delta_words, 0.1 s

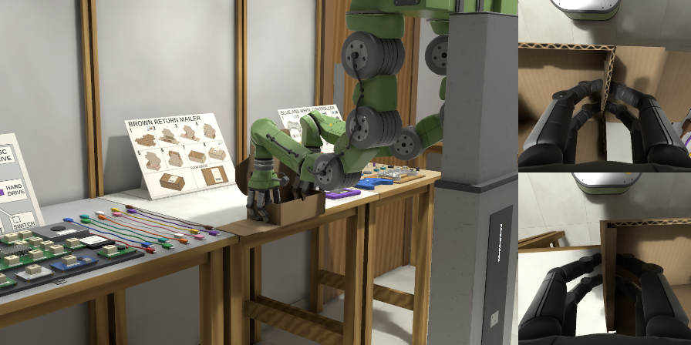R 158 473 2020, -6 100 -6, -67 -9 -73, 3, tips 18 -8 142, 18 11 142, -18 11 142, -18 -8 143. L 16 483 1868, 0 100 1, -67 1 -74, 0, tips 20 5 145, 18 -8 146, -18 -7 144, -18 7 144. Base. Camera 500, 0 18 98, 100 0 0

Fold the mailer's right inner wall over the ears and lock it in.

R away 1 tipaway 0 close 3t500499500i500501500m500501500r500499500 L down 7 near 1 tipaway 0t500488493i500512496m500516491r500484492 B500500500
